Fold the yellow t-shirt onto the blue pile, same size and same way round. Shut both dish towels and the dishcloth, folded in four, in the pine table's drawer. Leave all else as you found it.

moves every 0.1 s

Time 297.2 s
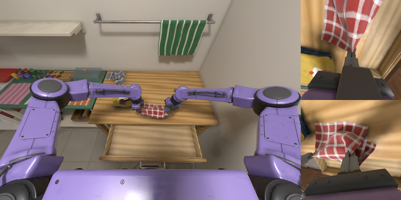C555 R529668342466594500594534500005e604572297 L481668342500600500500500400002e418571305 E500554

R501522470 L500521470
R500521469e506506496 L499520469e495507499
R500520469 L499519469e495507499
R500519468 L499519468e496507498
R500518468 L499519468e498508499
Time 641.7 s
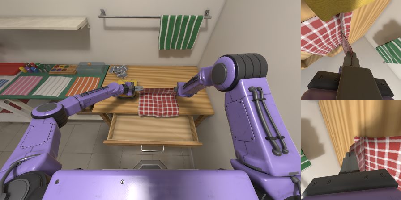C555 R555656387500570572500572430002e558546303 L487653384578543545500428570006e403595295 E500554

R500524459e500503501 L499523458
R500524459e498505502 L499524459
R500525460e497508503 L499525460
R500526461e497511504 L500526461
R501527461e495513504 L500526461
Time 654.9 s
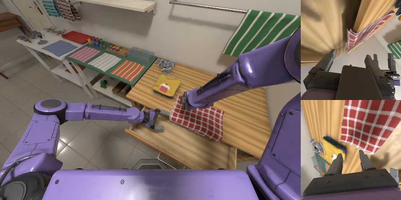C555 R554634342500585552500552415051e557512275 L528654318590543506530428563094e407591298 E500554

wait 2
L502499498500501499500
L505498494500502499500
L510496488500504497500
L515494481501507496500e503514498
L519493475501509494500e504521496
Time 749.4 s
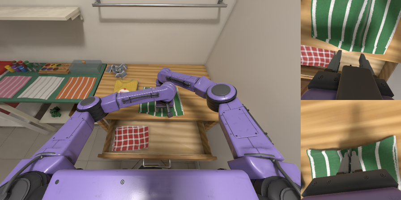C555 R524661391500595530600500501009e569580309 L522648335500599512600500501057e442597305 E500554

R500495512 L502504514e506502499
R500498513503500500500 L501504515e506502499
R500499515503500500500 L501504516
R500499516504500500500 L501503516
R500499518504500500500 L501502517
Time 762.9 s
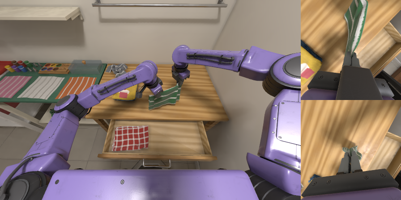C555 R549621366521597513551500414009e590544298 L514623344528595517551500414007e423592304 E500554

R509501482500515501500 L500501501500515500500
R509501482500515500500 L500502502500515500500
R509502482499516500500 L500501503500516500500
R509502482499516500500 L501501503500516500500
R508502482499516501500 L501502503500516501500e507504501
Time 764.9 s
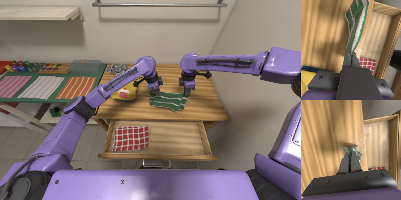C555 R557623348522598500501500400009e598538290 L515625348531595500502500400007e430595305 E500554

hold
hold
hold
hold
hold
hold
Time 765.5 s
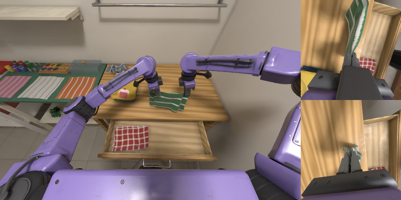C555 R557623348522598500501500400009e598538290 L515625348531595500502500400007e430595305 E500554

hold
R500501499500500498500
R500502499500500497500 L499501499500501501500
R501503499500500494500 L499502499
R501504500500500493500 L499502499
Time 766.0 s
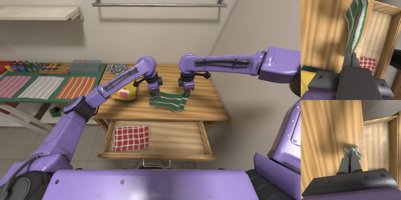C555 R557624348525597500501500400009e596538291 L515625348531595500501500400007e430595305 E500554

R501505500500500492500 L499502499500500501500
R501506499500500491500 L499503499
R501506499500500491500 L499503499
R501505499500500491500 L499503499500500501500
R500504499500500493500
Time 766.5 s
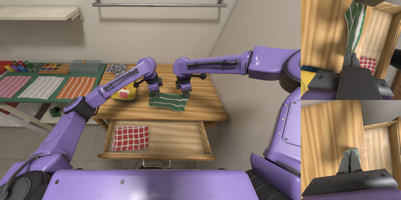C555 R558626348537593500501500400009e590537294 L515626348530596500501500400007e430595305 E500554

R500503499500500494500
hold
hold
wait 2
R500500499 L500501499
R500503496501500500500 L500503495501500500500
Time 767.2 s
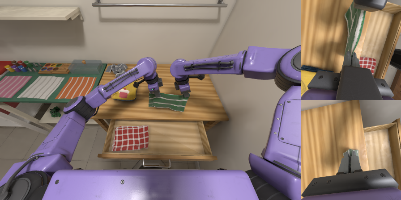C555 R558627348541591500501500400009e587536295 L515626347529596500501500400007e430595305 E500554

R500507491 L499507490
R500512484502500500500 L499512484502500500500
R500515479503500500500e508500496 L499515480503500500500e489513493
R500517476503500500500 L500518476503500500500e489516492
R500519475503500500500 L500519475503501500500e489516491
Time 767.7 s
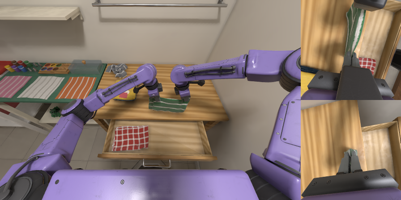C555 R558631342541591503501503400009e589536293 L515631342529596503501503400007e426599303 E500554

R500519475504500500500 L500519475504500500500e489515491
R501519475505500500500 L500519475504500500500e489514491
R500519475505500500500 L500519475505500500500e489514490
R500519475506500501500 L500519475505500500500e490513490
R500519475506500500500 L501519475506501500500e491513490
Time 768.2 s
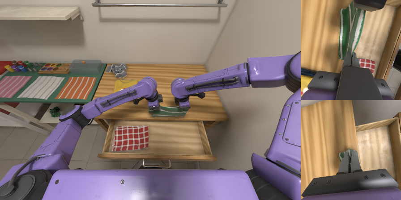C555 R558639332541591509501510400009e591536293 L515639331529595509501509400007e421605299 E500554

R500520476506500500500 L500520477506500500500e492514490
R500521478505500500500 L500521478506500500500e493514490
R500522480505500500500 L500522480505500500500e493514489
R500524481505500501500 L500524481505500500500e494514489
R500525482505500500500 L500525482505500501500e495515488
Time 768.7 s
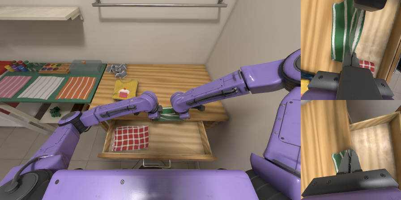C555 R558648323541590516501518402009e589537294 L515648323529594517501517401007e418611294 E500554

R500526482505500500500 L500526482505500500500
R500526483505500500500 L500526483505500500500
R500527482 L500527483504500500500
R500527483502499501500e493517511 L500527483503500501500e497514488
R500528483 L500528482
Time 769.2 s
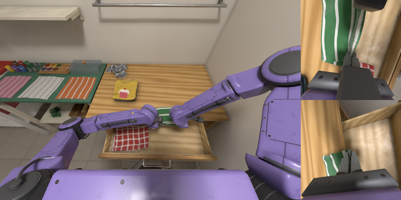C555 R558659316540589522501523403009e585542298 L515659316529593523501523403007e417616290 E500554

R501528482499499502500 L500528482500500501500
R500528483498500502500 L500528482498500502500
R500527483498500503500 L500528483e502511491
R500527483497500503500 L500528483497500502500e502512491
R501527483497499502500 L500527483497500501500e502512490
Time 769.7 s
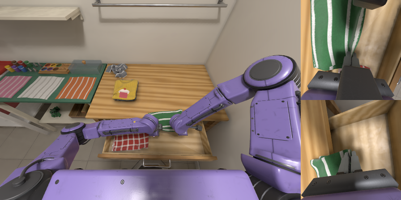C555 R558670309538590520501521402009e583550302 L515670309527594521501521402007e417621286 E500554

R500526483496499502500 L500525484496500501500e502509492
R500525484495499503500 L500524484495500501500e502508492
R500523484495500503500 L499523485495500502500
R500522484495500503500 L500522484495500502500
R500520484494500503500 L500520484494499502500
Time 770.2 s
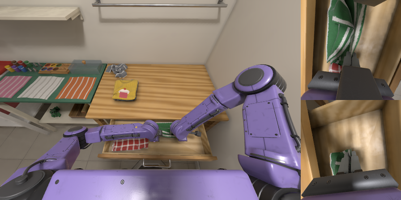C555 R558680303535593514501515401009e583558305 L515680302525596515501515401007e418624283 E500554

R500518484493499504500e509518500 L500518483494499501500
R500516484493499505500 L500516482493500502500
R500514483493499505500 L500515483493500502500
R500511485494500504500 L501511486493500502500e505505496
R500508489495500503500 L500508489
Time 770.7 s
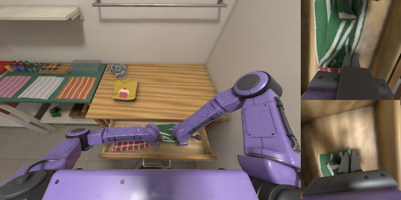C555 R558687296529596506501506400009e587564305 L515687296522597506501506400007e420626282 E500554

R500504493 L500504493497500501500
hold
hold
hold
hold
hold
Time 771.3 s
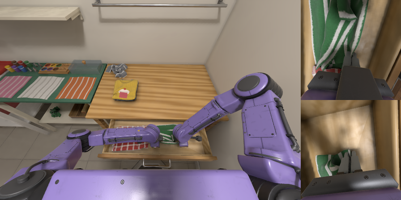C555 R558688294528596503501503400009e588565305 L515688294521598504501504400007e421627281 E500554

R500492505501500499500 L500492505501500499500
R500484510503500498500 L500484510502500499500
R500472516505500496500 L499472516504500498500e495491508
R500464520506500495500 L499464520505500498500e494489509
R499458521505500494500e497465492 L499458521505501497500e494487511
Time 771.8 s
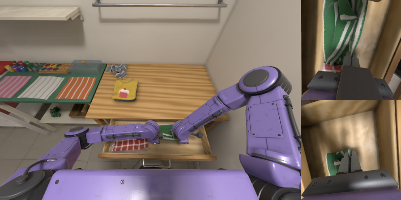C555 R558679299531595508501508400009e587558304 L515679299524597508501508400007e419625283 E500554

R500455521503501494500 L500455521e495485513
R500455520501501495500 L500454520502500497500e496484515
R500454520500501495500 L500454520e497483515
R500454519500500495500 L500454519500500497500e497482515
R500453517500500495500 L500454518e499480516
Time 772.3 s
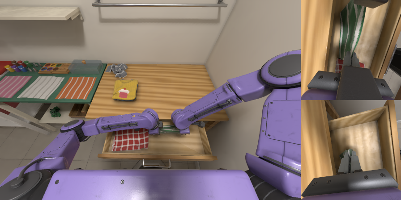C555 R558660308538592510501510401009e587544298 L515660307527596510502510401007e417618289 E500554

R500453516499500496500 L500453517499501498500e500479516
R500454516498501497500 L500453516498500499500e502479516
R500454516497501497500 L500453515497500499500
R500454515496501498500 L500453515496500500500
R500453514496500498500 L500453514496500500500e505472518
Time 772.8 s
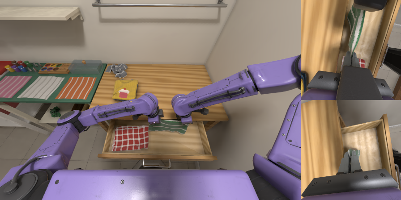C555 R558641314541591507501507400009e590532290 L515641314529595507501507400007e418609295 E500554

R500452513495500498500 L500453514496500500500e506472517
R500452513495500498500 L500452513496500500500e506472515
R500454512495500498500 L500453512496500500500e506471514
R500461510 L500460510496500500500
R500470508497500499500 L500470507
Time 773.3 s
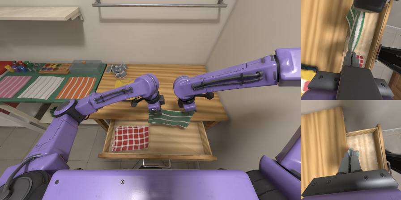C555 R558623319543590501501501400009e592525283 L515623318529596502502501400007e420598302 E500554

R500482504 L500482504498500500500
R500491502
hold
hold
hold
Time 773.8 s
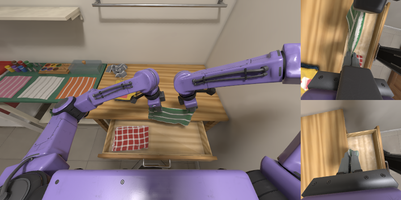C555 R558620320543590500501500400009e592523281 L515620319529596501502500400007e421594303 E500554

L500500500
hold
hold
hold
hold
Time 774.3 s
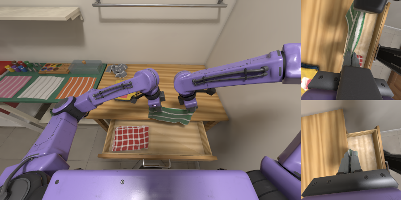C555 R558620320543590500501500400009e592523281 L515620319529596501502500400007e421594303 E500554

hold
hold
hold
hold
hold
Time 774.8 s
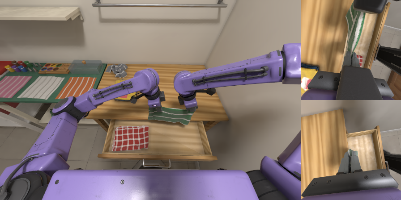C555 R558620320543590500501500400009e592523281 L515620319529596501502500400007e421594303 E500554

hold
hold
hold
hold
hold
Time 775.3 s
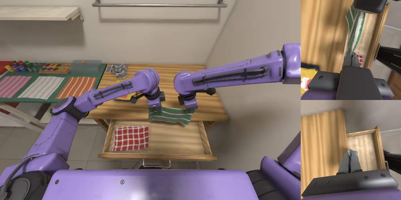C555 R558620320543590500501500400009e592523281 L515620319529596501502500400007e421594303 E500554

R500505500499500500500e502506504 L500506500498500500500
R500512500497500500500 L500513499496500500500
R500520499494500500500 L500522499493500500500
R501526500491500500500 L500528499492501500500e501518494
R500529500490500500500 L500532500491501500500e502521493
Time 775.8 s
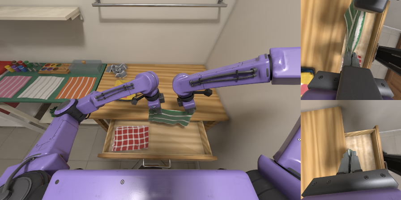C555 R558626319543590494501493400009e591527285 L515627319529595493501493400007e421597302 E500554

R500530500490500500500 L500533500490500499500e503522492
R500530500490500500500 L500533501490500500500e503519493
R500530501490500500500 L500532501490500500500e504517493
R500530503490500500500 L499531503490500500500e505515494
R500530506490500500500 L499531506490500500500e507515494
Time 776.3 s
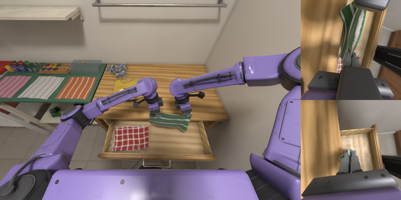C555 R558639320544588480501478402009e588536294 L515640320529594480501479402007e423605299 E500554

R500530509490500500500 L499530509489500500500
R500529512491500500500 L500529511490500500500
R500525512492499500500 L500524511491499500500
R500519510494500501500 L500518510494499499500
R500511506 L500510506
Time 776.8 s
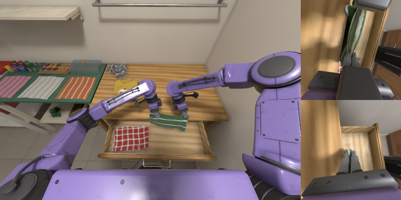C555 R558649324544585470501466406009e583546301 L515650324530590468501466406007e427609298 E500554

R500505502499500500500
L500501500500500500500
hold
hold
hold
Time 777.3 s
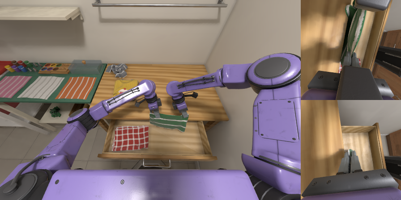C555 R558650325544585470501466406009e583547302 L515651324530590468501466406007e427609298 E500554

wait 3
R500504497 L500504498
R500509495501500500500 L500509495e500508495
R500515490 L500515490501500500500
R500518486503500500500e503508502 L500518485502500500500
R500519481504500500500 L500519481504500500500
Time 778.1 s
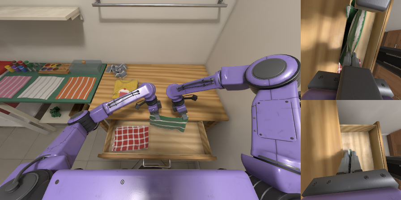C555 R558654322544585471501467406009e583549302 L515655322530590469501467406007e426612296 E500554

R500517479505500501500 L500518478505500500500
R500516476505500501500 L500516477505500500500
R500514476505500501500 L500515475505500500500e490512488
R500515476505500500500 L500515476504500501500e492512488
R500516477505500500500 L500516476504501501500e493512488
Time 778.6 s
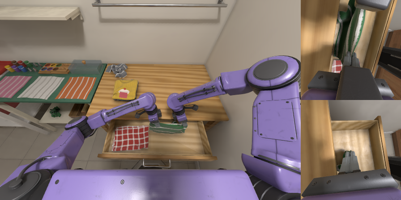C555 R558660313543587477501474404004e584549302 L515662313530592475501474404007e422617292 E500554

R500517477504500501500 L500517477504501501500e494511489
R500519478503500502500 L500519478503500501500e494511489
R500519479503501502500 L500520479503500501500e495511489
R500520480503501502500 L500520480503500501500e497510489
R500517483 L500517483e498508491
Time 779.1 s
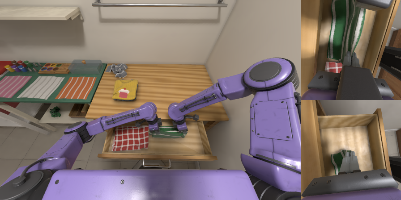C555 R558668304542589481501479402004e584551303 L515669304528594480501478402007e420621287 E500555

R500514487502500501500 L500513488502500501500e498506493
L500508493
hold
R500501499
hold
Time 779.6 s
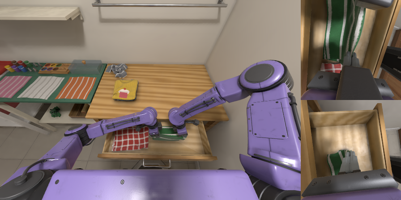C555 R558671301541590483501480402004e583553304 L515673300527594481501480402007e420623285 E500554

hold
R500503497 L500502497
R500506494500500501500 L500505494
R500510490500501502500 L500509489500500501500
R500512487 L500511487
R501514485500501502500e503511502 L500513485500501502500
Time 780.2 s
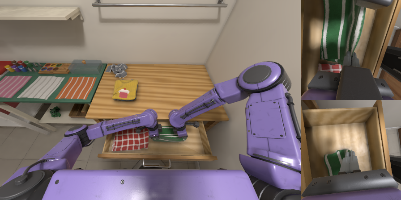C555 R558674298540590482501480402004e583555304 L515675298527594481502480402007e420624284 E500554

R500515484500500502500 L500514484
R500516484500500502500 L500514484500501502500e502508492
R500516485500500503500 L500515485
R500516485499501503500 L500515485499500502500
R500516485498501503500 L500515485498500502500
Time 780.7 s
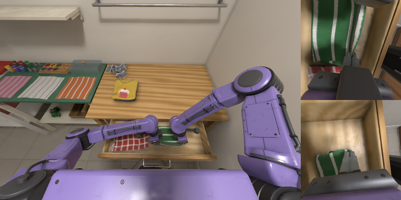C555 R558681292537591482501480402004e584560305 L515681292524595481501480402007e420626282 E500554

R501517485497501503500 L500515485498500502500
R501517486497501503500 L500515486498501502500
R500514488498501503500 L500513488498501501500e503506494
R500510492 L500509491498500501500e503506494
R500506495 L500505494
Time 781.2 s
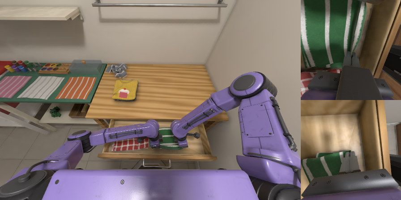C555 R558687287533592478501477403004e585565306 L515687286522595478501477403007e422629280 E500554

hold
hold
R500501500
L500500500
hold
L500500500500500500509
